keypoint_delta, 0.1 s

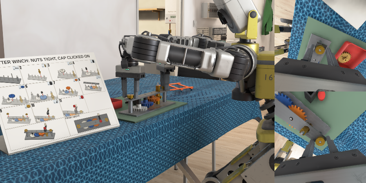R 125 278 1602, -1 100 -1, -27 0 96, 41. L -29 278 1397, -1 100 -1, -89 0 46, 41. Base. Camera 367, 0 19 98, 100 0 0

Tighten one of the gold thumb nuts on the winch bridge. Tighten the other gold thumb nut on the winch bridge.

R500501500494499541506499459 L500500500534500476467501523
